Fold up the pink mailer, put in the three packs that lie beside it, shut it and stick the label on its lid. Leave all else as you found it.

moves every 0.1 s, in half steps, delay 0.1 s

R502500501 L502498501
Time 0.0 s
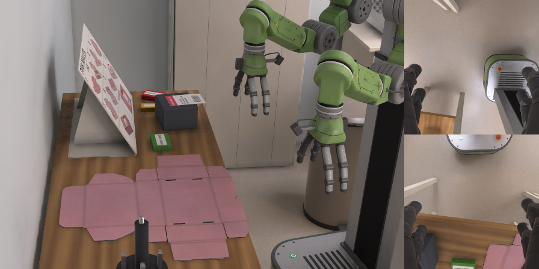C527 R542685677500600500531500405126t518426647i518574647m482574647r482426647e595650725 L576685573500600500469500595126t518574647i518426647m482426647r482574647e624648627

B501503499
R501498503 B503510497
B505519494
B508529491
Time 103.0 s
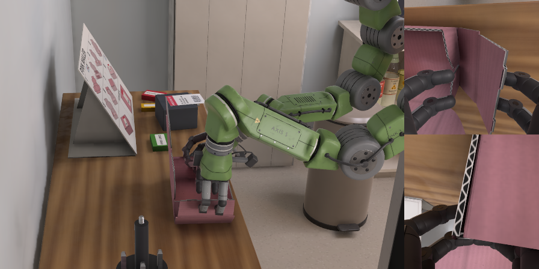C527 R496705616420560497517517403006t519488633i518509627m482507627r482496628e613666656 L509696555488598513509514401044t518532631i518472631m482472631r482532631e589660553

Ri498483488 Lt500496499i500508497m500508497r500493498
Ri498483488 Lt500492498i500514495m500514495r500487496
Ri498483488 Lt500498500i500498501m500498501r500497501
Ri498483488 L500492500
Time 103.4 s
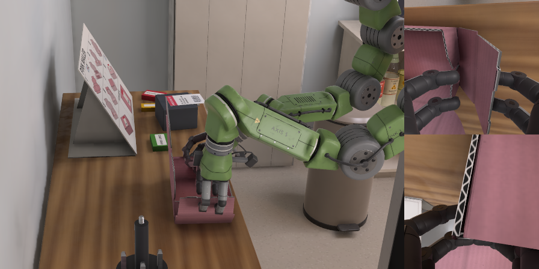C527 R496705616420560497517517403006t519488633i518509627m482507627r482496628e613666656 L509696555488598513509514401030t518526629i518481628m482481627r482524628e589660553

Ri498483488 L500474500r500505503
Ri498483488 L504456484510500502500r500503501
Ri498483488 L508450446530500505500i500498500m500498500e498482463
Ri498483488 L509470416546498507500r500500499e501488443
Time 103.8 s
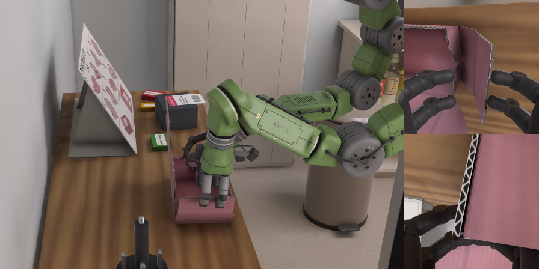C527 R496705616420560497517517403006t519488633i518509627m482507627r482496628e613666656 L509689553487597518508519402040t518528631i518472631m482473631r482528631e588658552

Ri498483488e500496500 L508512403552498508500e502504437
Ri498483488 L508536422541498508500
Rt500520485i498483488 L505524460521500505500
Ri498483488 L502504492
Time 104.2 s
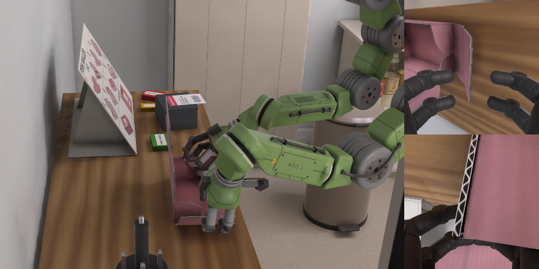C527 R496705616420560497517517403006t519488633i518509627m482507627r482497628e613665656 L511691536482586548508550414041t518529631i518472631m482472631r482528630e589658540

Ri498483488r500516488
Ri498483488
Ri498483488
Ri498483488 L499504498t500498500i500502500m500502500r500498500
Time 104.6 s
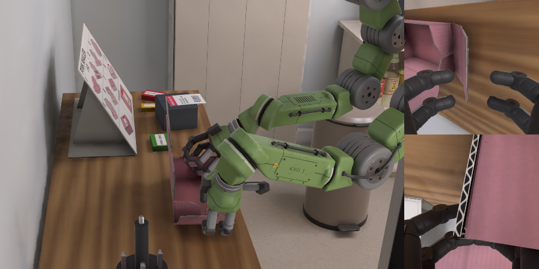C527 R496705616420560497517517403006t519488633i518509627m482507627r482497628e613665656 L511691536482586549507550414041t518529631i518472631m482472631r482528630e589658539

Ri498483488 L477536474506500499500t500497499i500503499m500503499r500497499
Ri498483488 L454570450515502497500t500498500i500502500m500501500r500499500
Ri498483487 L461568464523504497500t500498499i500503499m500503499r500497499
Ri498483487 L481546502529502500500t500500501i500500501m500500501r500500501
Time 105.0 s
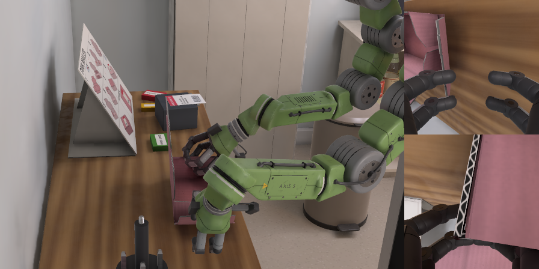C527 R496705616420560497517517403006t519488633i518509627m482507627r482497628e613665656 L505701529484582555507557418036t518526630i518474630m482474630r482526630e583657534

Ri499483487e500512500 L494530552528500502500e496500493
Ri499483487 L495522591528500504500
Ri499483487 L495516612526500504500i500499500
Ri499483487 L494512614522498501500
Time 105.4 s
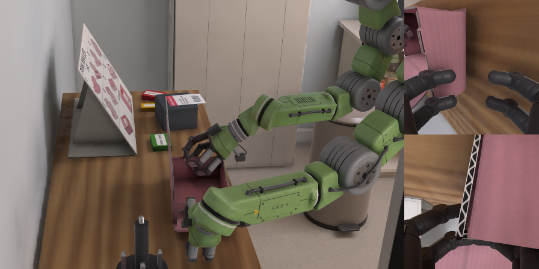C527 R496705616420560497517517403006t519488633i518509627m482507627r482497628e613666656 L503706542484567572505574432037t518526631i518473631m482474631r482526631e580657533

Ri499483487 L494496589519494506500
Ri499483487 L496484561518488512500
Ri499483487 L500480545507484514500i500500501
Ri499483487 L499476541495480513500
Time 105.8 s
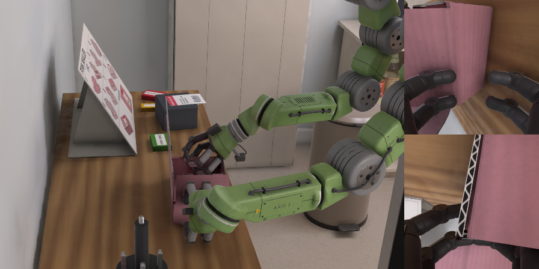C527 R496705616420560497517517403006t519488633i518509627m482507627r482497628e613666656 L501705559476556579505582443036t518526631i518474630m482474631r482526631e585662539

Ri499483487 L499476541482478514500
Ri499483487 L499480539471476518500i500498502
Ri499483487 L502492533455472525500
Ri499483487 L504500526439470531500i500496503
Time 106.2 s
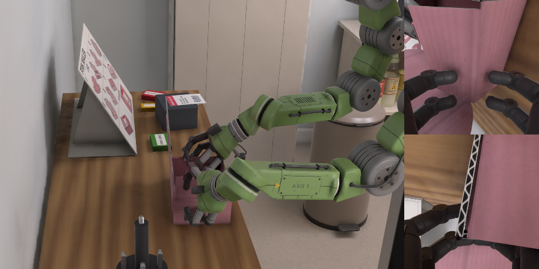C527 R496705616420560497517517403006t519488633i518509627m482507627r482497628e613666656 L500701566457564564506572431035t518526631i518476629m482474631r482526631e598667548

Ri499483487 L504504519432472536500
Ri499483487 L505506515432478538500t500499500i500497502
L505502513437502533500
L507500512446528522500t500499499i500499501
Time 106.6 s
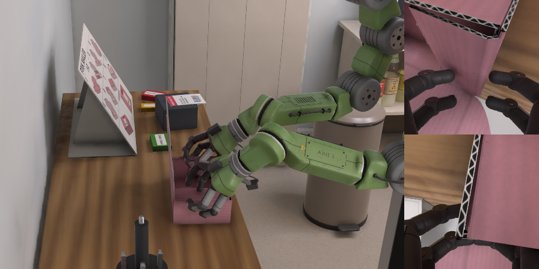C527 R496705616420560497517517403006t519488633i518509627m482507627r482497628e613666656 L501701568432570521505534406039t518527631i518472631m482474631r482526631e617670555

L510500509466546504500
L514500503484556488500i500501500
L510496500492554480500
L508498500494548482500t500499500i500502499
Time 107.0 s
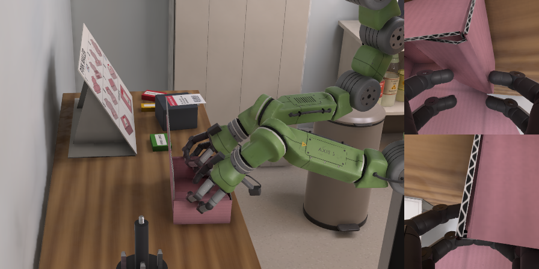C527 R496705616420560497517517403006t519488633i518509627m482507627r482497628e613666656 L503700570440574529472514405040t518527630i518471632m482474631r482526631e618670555

L506506501496532489500i500503499
L504514501497514495500
L502524500499504498500i500503499
L501530502i500504499
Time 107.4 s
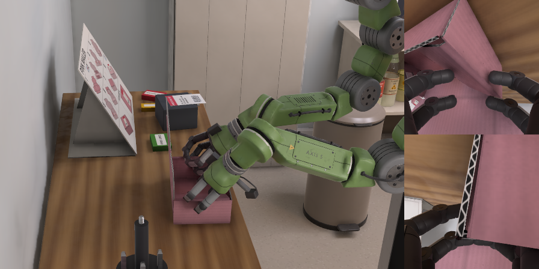C527 R496705616420560497517517403006t519488633i518509627m482507627r482497628e613666656 L504702570451579537455514412039t518527631i518472631m482474631r482526631e610669554

L501526506500506500500i500503499
L504524511500514498500r500501501
L505526515501518496500
L503526515501518496500r500501503
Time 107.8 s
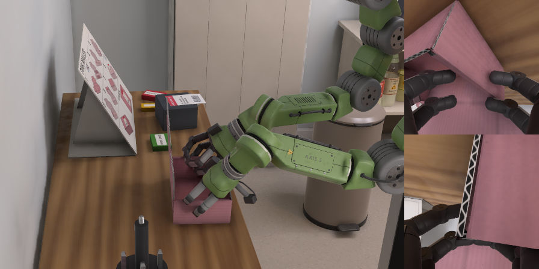C527 R496705616420560497517517403006t519488633i518509627m482507628r482496628e613666656 L504704571453579540449513415039t518529631i518474630m482474631r482524628e609669554

L503526515501516496500t501495500r500504505
L503526515503512497500
L503526515503508495500t500493500r500505506
Lt500498500i500502499m500502499r500504504
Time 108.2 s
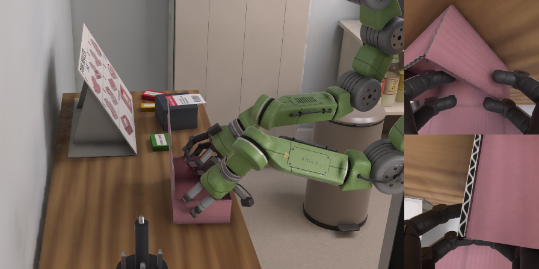C527 R497705616420560497517518403006t519488633i518509627m482507628r482496628e613666656 L504705572456578544440511421041t519531631i518474630m482474631r482522628e607669554

Lt499496499i500507498m500508497r500497501
Lt499492497i500513495m500513494r500491498
Lt499489496i500515493m500514493r500488496
Li500513494m500510496r500489497
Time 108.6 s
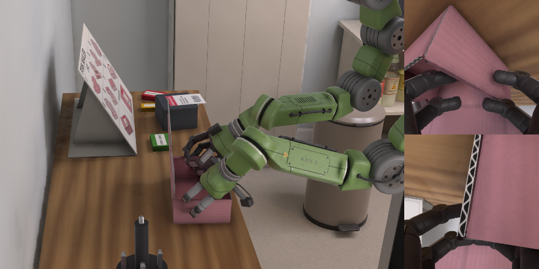C527 R497705616420560497517518403006t519488633i518509627m482507628r482496628e613666656 L504705572457579544440511421038t519532631i518478629m482482627r482520626e607669554

Lt500491497i500509496m500503499r500493499
Lt500493498i500505498m500498502r500497502
Lt500494499i500503499m500496503r500498503
L504514511505494495500t500490497i500508496m500502500r500494500
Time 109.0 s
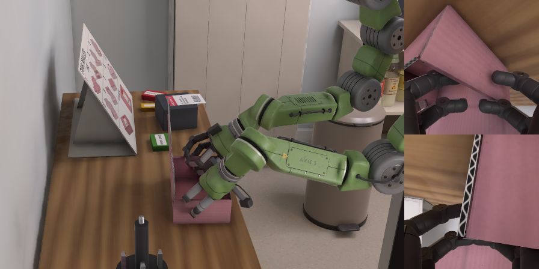C527 R497705616420560497517518403006t519488633i518509627m482507628r482496628e613666656 L504705572457579544440511421032t519530630i518482628m482487625r482517624e606669554

L500502508505480497500t500485495i500514492m500510495r500487496
L497494505507464504500i500515492m500511494r500487495
L492488506509450512500t500483492i500515492m500510495r500488496
L490492506497444520500t500483492i500513495m500506498r500494500
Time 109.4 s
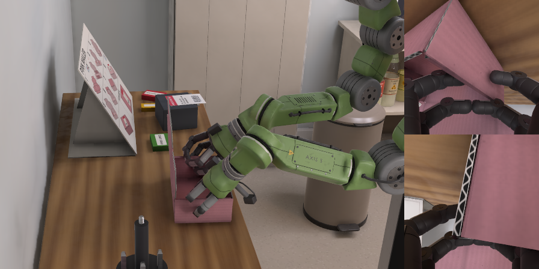C527 R496705617420560497517518403006t519488633i518509627m482507627r482496628e613666657 L503704571448577537456513411023t519527630i518489625m482494623r482508622e610669554

L489500504476442523500t499478491i500515496m500512497r500487497
L489504502460446524500i500513497m500512495r500487495
L490504498451452515500m500513493
L493506496451464509500i500513494r500487492
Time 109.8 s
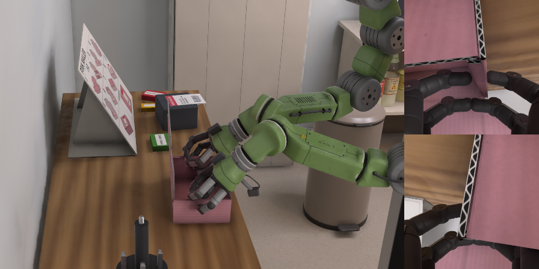C527 R496705617420560497517518403006t519488633i518509627m482507628r482496628e613666656 L501704570430571497493489401014t518523631i518492626m482494626r482506626e620671556

R500508498 L494508499456480504500
L498508500465494502500t502483488
L500506498479500501500i500513497r500487491
hold
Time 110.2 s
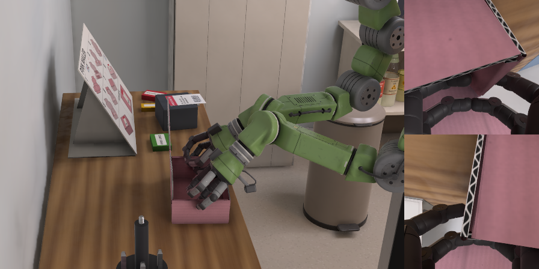C527 R496705616420560497517517403006t519488633i518510627m482507628r482496628e613666656 L500705569430565469506463407015t519523632i518492623m482494626r482506626e614671558

L501504494t498482487i500512499
L502502492
hold
L502502492
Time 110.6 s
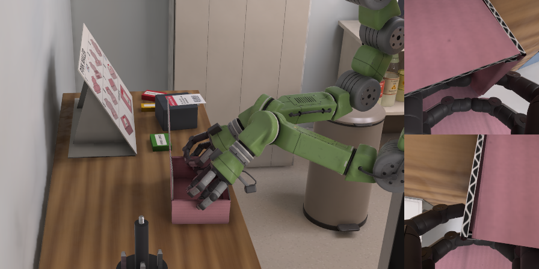C527 R496705616420560497517517403006t519488633i518510627m482507628r482496628e613666656 L500705569430564469506462408015t518523632i518491623m482494626r482506626e614671558

Li500512500
L502500492
L502500492
L502500492
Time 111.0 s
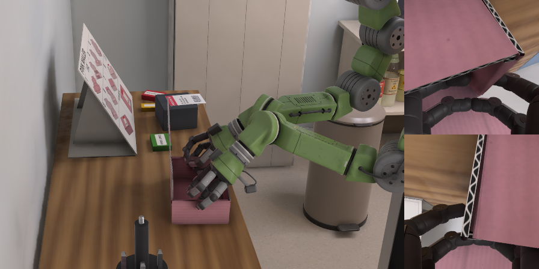C527 R496705616420560497517517403006t519488633i518510627m482507628r482497628e613666656 L500705568430565469507463407015t517522632i518491624m482494626r482506626e614671558

L502500492
L500500492t502482486i499512500
L500500490
hold
